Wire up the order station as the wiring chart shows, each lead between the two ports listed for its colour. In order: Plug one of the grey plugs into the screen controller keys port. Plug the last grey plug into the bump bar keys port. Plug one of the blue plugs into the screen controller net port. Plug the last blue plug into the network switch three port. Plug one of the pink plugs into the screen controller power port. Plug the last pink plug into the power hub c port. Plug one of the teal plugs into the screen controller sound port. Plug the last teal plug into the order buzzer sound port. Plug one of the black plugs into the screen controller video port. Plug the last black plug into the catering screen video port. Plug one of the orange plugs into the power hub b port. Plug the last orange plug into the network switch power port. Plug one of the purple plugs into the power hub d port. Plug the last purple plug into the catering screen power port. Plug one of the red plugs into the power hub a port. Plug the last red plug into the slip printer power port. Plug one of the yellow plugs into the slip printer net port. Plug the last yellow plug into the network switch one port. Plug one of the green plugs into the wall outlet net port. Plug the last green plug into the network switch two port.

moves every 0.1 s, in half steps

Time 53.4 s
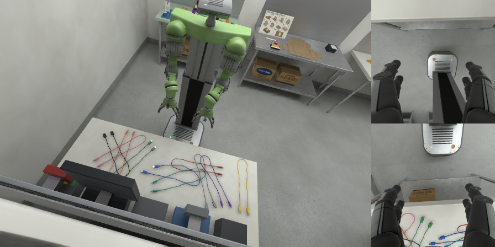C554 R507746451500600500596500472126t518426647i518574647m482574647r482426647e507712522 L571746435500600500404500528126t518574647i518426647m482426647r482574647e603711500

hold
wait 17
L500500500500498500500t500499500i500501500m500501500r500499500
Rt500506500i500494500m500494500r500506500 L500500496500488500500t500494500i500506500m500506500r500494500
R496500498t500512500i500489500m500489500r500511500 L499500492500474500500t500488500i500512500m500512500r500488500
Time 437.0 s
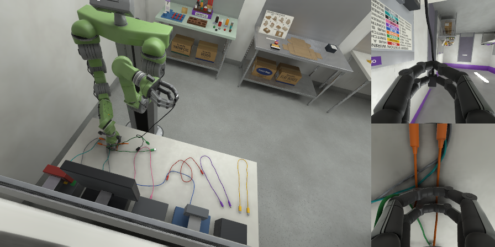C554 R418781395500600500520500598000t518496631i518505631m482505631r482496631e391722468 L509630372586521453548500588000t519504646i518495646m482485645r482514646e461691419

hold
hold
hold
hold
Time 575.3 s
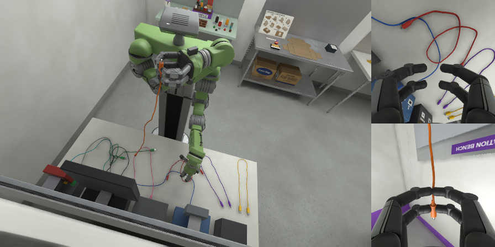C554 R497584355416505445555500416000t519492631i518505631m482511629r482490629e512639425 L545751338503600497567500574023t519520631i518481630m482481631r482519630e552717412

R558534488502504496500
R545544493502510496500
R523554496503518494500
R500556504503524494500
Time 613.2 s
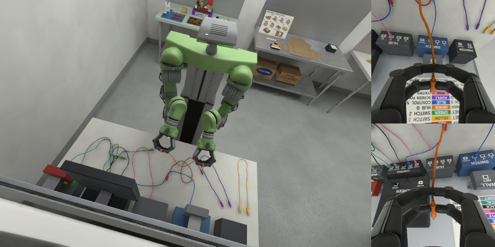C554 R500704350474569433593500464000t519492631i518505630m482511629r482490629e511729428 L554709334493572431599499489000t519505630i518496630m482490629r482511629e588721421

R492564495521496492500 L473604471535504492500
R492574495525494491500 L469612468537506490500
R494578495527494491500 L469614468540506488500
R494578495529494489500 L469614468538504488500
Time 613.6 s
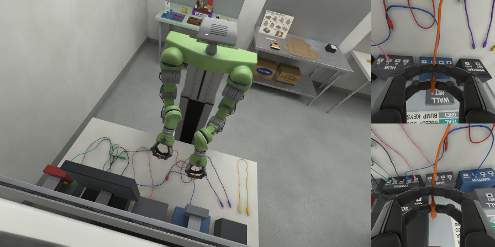C554 R499721349482582446595500468000t519492631i518505630m482511629r482490629e508730429 L547734328498589454599495485000t519505630i518496630m482490629r482511629e584720413

R494578495529494489500 L469614468537504490500
R494578495529494491500 L469614468538504488500
R494578495527494491500 L470614464538506488500
R494578495527496491500 L470608462536506488500
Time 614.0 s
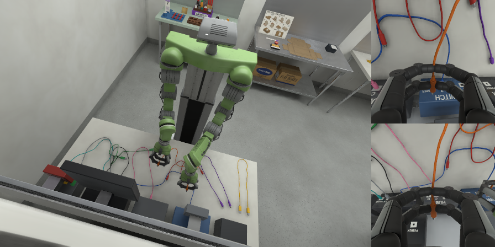C554 R498738348490593464596500472000t519492631i518505630m482510629r482490629e505731428 L541759321506598481597490479000t519505630i518496630m482490629r482511629e577718399

R494578495527496493500 L473584457527504491500
R494576495527494493500 L479556453519502496500
R494566497525494493500 L485536452512500499500
R496554498521496494500 L489524454508500499500
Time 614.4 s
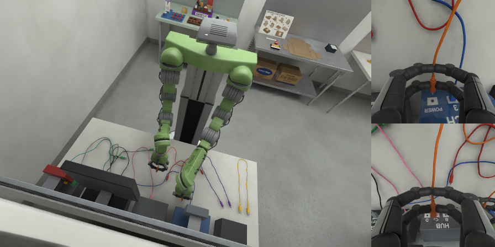C554 R497754347496598483597500475000t519493631i518505630m482510629r482490629e503732425 L537771311510599496597489477000t519505630i518496630m482490629r482511629e569712383

R498538500514498498500 L492512467
R500524502508498499500 L496506479500500500500
L499502492
R502500502
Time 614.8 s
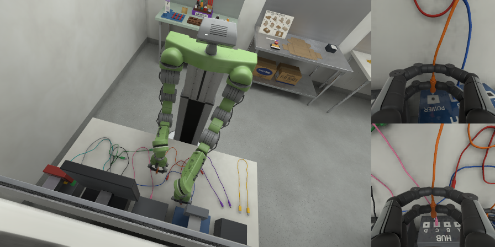C554 R496759347497599488597500476000t519493631i518505630m482510629r482490629e502732423 L536773307510599497597489477000t519505630i518496630m482490629r482511629e567706377

hold
hold
hold
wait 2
L504496502
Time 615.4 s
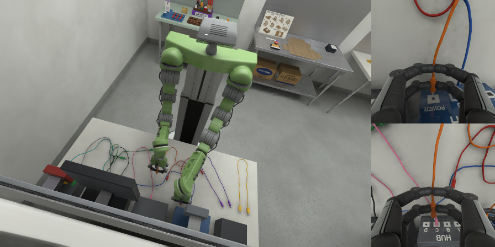C554 R496759347497599488597500476000t519493631i518505630m482510629r482490629e503732423 L536773307510599497597489477000t519505630i518496630m482490629r482511629e567707377

hold
hold
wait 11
L502498502
L500500498
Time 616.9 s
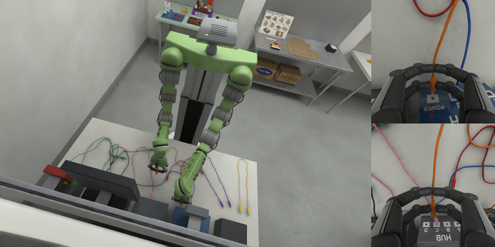C554 R497759347497599488597500476000t519493631i518505630m482510629r482490629e503732423 L536772307510599497597489477000t519505630i518496630m482490629r482511629e567707377

L499500492
L499500490
L499498490500502502500
L499498490
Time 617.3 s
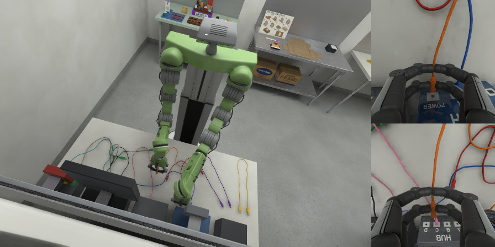C554 R496759347497599488597500476000t519493631i518505630m482510629r482490629e503732423 L535773305510599497597490476000t519505630i518496630m482490629r482511629e566704375

L499498492
L499498492
L499498490498500502500
L497498488496500502500
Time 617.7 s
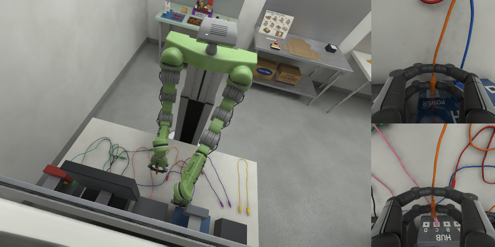C554 R497758347497599488597500476000t519493631i518505630m482510629r482490629e503732423 L535773302509600496597490476000t519505630i518496630m482490629r482511629e565702373

L496498483
L496496479
L496496477
L496496481
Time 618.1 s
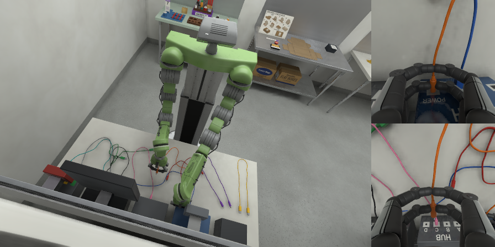C554 R497758347497599488597500476000t519493631i518505630m482510629r482490629e503732423 L535773301509600496597490477000t519505630i518496630m482490628r482511628e564698370

L496496479m500531474r500468474
hold
L498494480
hold
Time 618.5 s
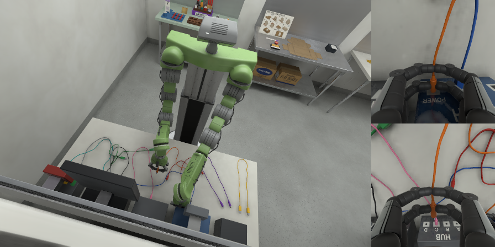C554 R497758348497599487597500476000t519493631i518505630m482510629r482490629e503732423 L534773301509600496597490477000t519505630i518496630m482490628r482511628e564696369

L501496490
L504496500
L502496502e503506506
R500500500 L502496502e498488496
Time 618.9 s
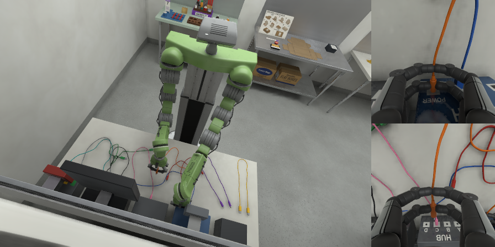C554 R496759347497599488597500476000t519493631i518505630m482510629r482490629e502732422 L535773301509599495597490477000t519505630i518496630m482490628r482511628e565700372

hold
hold
L500496500
hold
Li500531469m500531474r500469474
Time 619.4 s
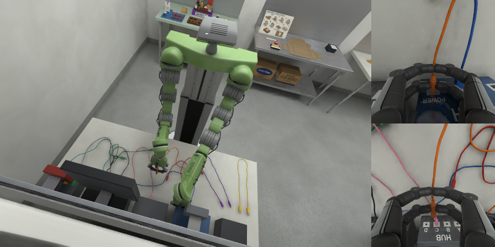C554 R497759347497599488597500476000t519493631i518505630m482510629r482490629e502732423 L535773301509599495597490477000t519505630i518496630m482490629r482511629e565699372

Lt499485488i500523480m500524483r500475483
Lt500500496i500504494m500508495r500492495
Lt500510501i500488500m500494501r500505501
Lt500512502i500485501m500492502r500507502
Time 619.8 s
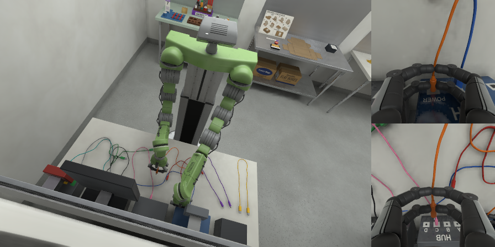C554 R497758347497599488597500476000t519493631i518505630m482510629r482490629e503732423 L535773301509599495597490477004t519511629i518492629m482488629r482513629e565699372

Lt500511502i500484502m500492502r500507502
Lt500505501i500492502
Lt500501500i500498501m500499501r500501501
Lt500499500i500502500m500501500
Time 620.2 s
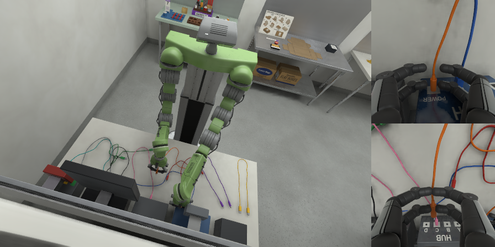C554 R496759347497599488597500476000t519493631i518505630m482510629r482490629e503732423 L534773300509599495597490476022t519518631i518481631m482482631r482518631e565699371

L503492506
L505484509t500499500
L506474515
L510466521r500500499
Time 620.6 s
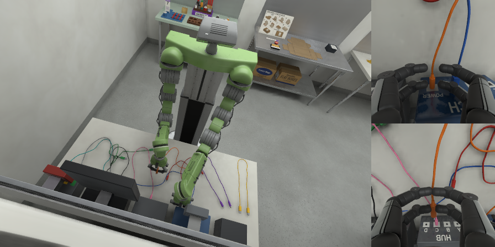C554 R497759347497599488597500476000t519493631i518505630m482510629r482490629e503732423 L535769302509599495597490476019t519517631i518483631m482483631r482518631e566700373

L530464540500500502500
R502498500 L552466558498500504500
R508498487502500502500 L572470574497500506500
R514500467504502504500 L581470582499500508500
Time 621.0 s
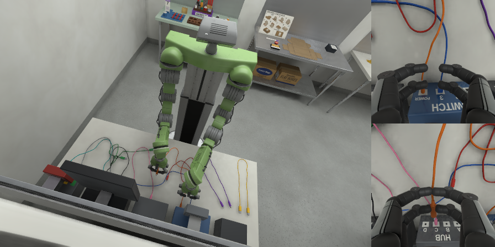C554 R497759345496599489597501476000t519493631i518505630m482510629r482490629e503731422 L546762314505600492597493476019t519517631i518483631m482483631r482517630e575710386

R522506432507504507500 L585474582499500508500
R529514401509504509500 L584476580499500506500
R530522391511504509500 L578478575499500506500
R523534402511504505500 L573480570499500506500
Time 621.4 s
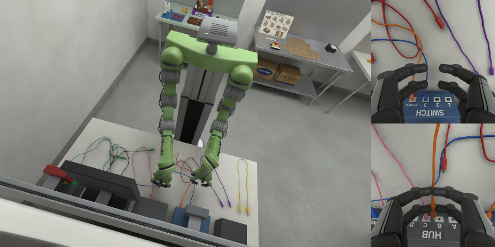C554 R503763325490599498596509474000t519493631i518505630m482511629r482490629e506723403 L563757330499599490597499476019t519517631i518483631m482483631r482518630e587718404

R512542431508502503500 L556484557
R500546460506500499500 L534488538502500502500
R494538477 L516494520
R493526487500500498500
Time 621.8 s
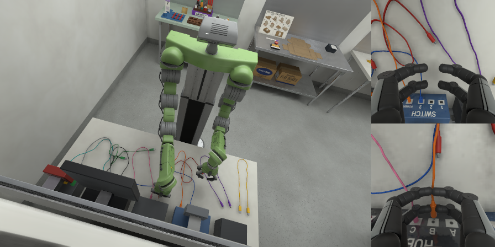C554 R503772316490599504596511474000t519493631i518505630m482511629r482490629e507712391 L569755337497599490597501476019t519517631i518483631m482483631r482518630e593719413

R496514496 L500500502
hold
R500498502500500500500
hold
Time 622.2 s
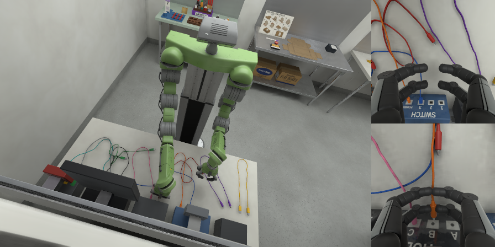C554 R503773315490599504596511474000t519493631i518505630m482511629r482490629e507711390 L569755337497599490597501476019t519517631i518483631m482483631r482518630e593718413

R500498504
hold
hold
hold
L498500504
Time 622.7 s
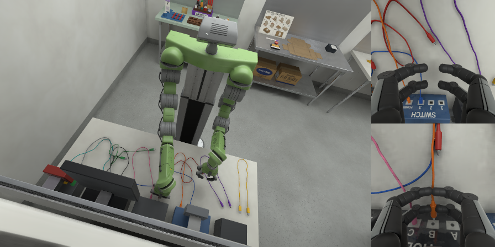C554 R503773315490599504596511474000t519493631i518505630m482511629r482490629e507711390 L569755337497599490597501476019t519517631i518483631m482483631r482518630e593718413

R500496504
hold
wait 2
R498498502
R496498500
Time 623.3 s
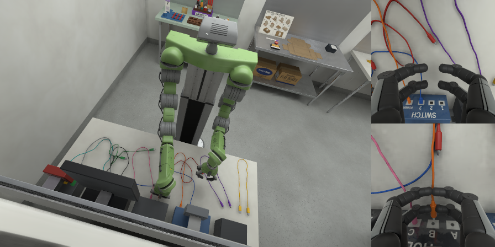C554 R503773315490599504596511474000t519493631i518505630m482511629r482490629e507711390 L569755337497599490597501476019t519517631i518483631m482483631r482518630e593719413

R494500495
R493500491 L500498502
R493498489498500500500
R495496491
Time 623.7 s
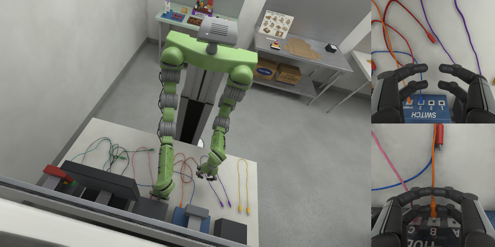C554 R502773313490599504596510474000t519493631i518505630m482511629r482490629e506707388 L569755337497599490597501476019t519517631i518483631m482483631r482518630e593719413

R497498494
R495496491498500500500
R495496491496500500500
R493496487494500501500
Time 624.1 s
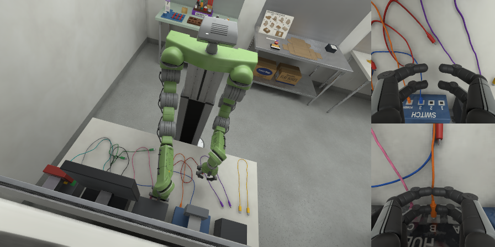C554 R501773311491599503596510473000t519493631i518505630m482510629r482490629e506705387 L569755337497599490597501476019t519517631i518483631m482483631r482518630e593719413

R492496483
R492494481
R490494479
R492496479498498500500e496456479
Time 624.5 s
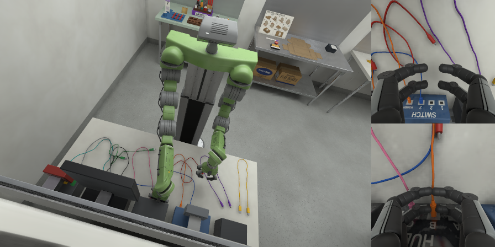C554 R501773310490599502596510473000t519493631i518505630m482510629r482490629e506699384 L569755338497599490597501476019t519517631i518483631m482483631r482518630e593718413

R490494481e496464483 Le500494500
R490494481
R490494481
Rm500469474
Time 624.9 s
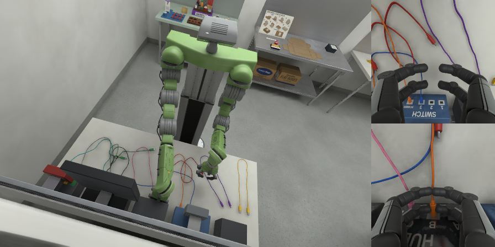C554 R501773309490599501596510473000t519493631i518505630m482510628r482490629e506696382 L569754338497599490597501476019t519517631i518483631m482483631r482518630e593718413

R493494491
R496494502
R498496504
hold
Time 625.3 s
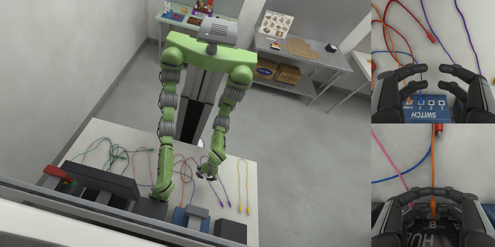C554 R501773309490599501596510473000t519493631i518505630m482510629r482490629e506705386 L569755337497599490597501476019t519517631i518483631m482483631r482518630e593718413

R498494502
hold
Rm500469473
Ri500468469m500469474
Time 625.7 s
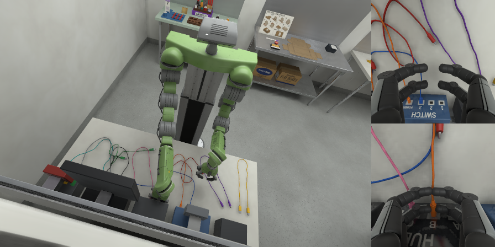C554 R501773310490599501596510474000t519493631i518505630m482510629r482490629e506705386 L569755337497599490597501476019t519517631i518483631m482483631r482518630e593718413

Rt499517485i500476479m500476482r500524482
Rt499503495i500495494m500492495r500508495
Rt499492499i500510500m500505501r500495501
Rt499490500i500513501m500507502r500493502
Rt500489501i500514502m500508501r500493501
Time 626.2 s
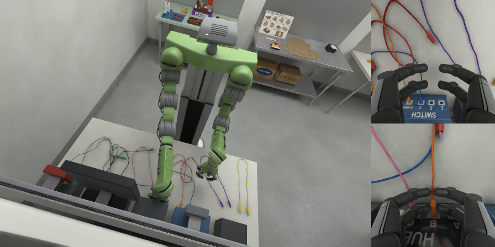C554 R501773309490599501596510474008t518487630i518511629m482514630r482486630e506705386 L569755337497599490597501476019t519517631i518483631m482483631r482518630e593718413

Rt500495501i500508501
Rt500499500i500502500m500501500r500496501
Rt500501500r500496501
R499494508
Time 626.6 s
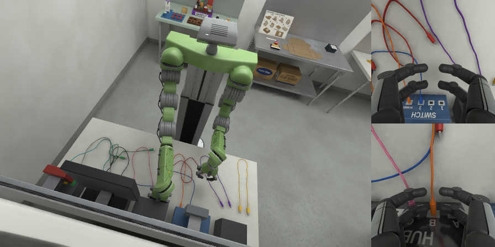C554 R501772309490599501596510474020t518482631i518518630m482518630r482483630e506704386 L569755337497599490597501476019t519517631i518483631m482483631r482518630e593718413

R499488510t500501500i500499500r500497501
R500476514r500499501 L500498504500498500500
R504464523r500501500 L499498506500494500500
R511458549r500502500 L501496508498488502500
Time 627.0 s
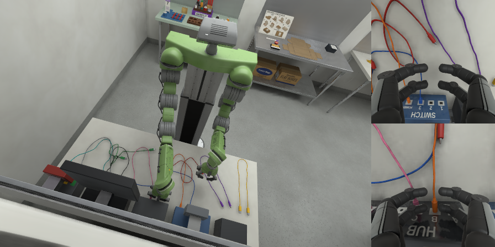C554 R501768312490599501596510474018t518483631i518517630m482517630r482481631e506709389 L569755337497599490598501478019t519517631i518483631m482483631r482518630e593718413

R518456576 L501496512498484502500
R517458599 L500494518498480504500
R510462608502496500500 L500494520498474504500
R490470610498476502500 L500494520497472506500
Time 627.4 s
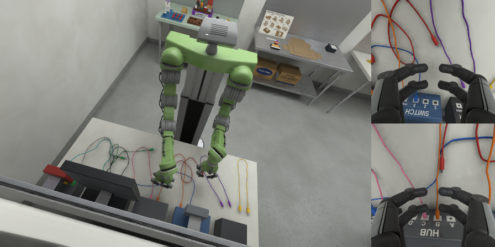C554 R504760330490599499596510475018t518483631i518517630m482517630r482482631e507722403 L569754340496599488600503493019t519517631i518483631m482483631r482518630e593720416

R466476609494454501500 L498494518497472506500
R448480607494444501500 L498494520498472504500
R440482602494442501500 L498494520498474504500
R441484596494444501500 L498496516498478504500
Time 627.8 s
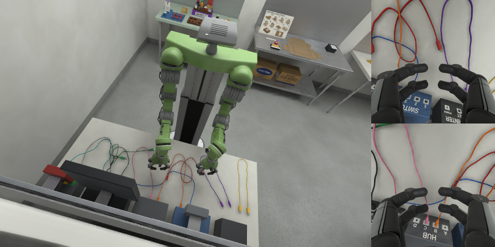C554 R494755352491599489599510510018t518483631i518517630m482517630r482482631e503729427 L569753344495599485599507513019t519517631i518483631m482483631r482518630e594722420

R446486585494450499500 L501496512498480504500
R459492562496462500500 L501498510498486502500
R473496539498476500500 L499500506500492500500
R488498519500488500500 L500500502
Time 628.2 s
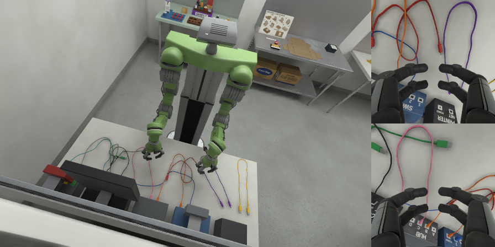C554 R486753365496598483592510537018t518483631i518517630m482517630r482482631e501730441 L569753346496599483597508524019t519517631i518483631m482483631r482518630e595723422

hold
Re506460523
Re506460523 L502498502
hold
Re506462523
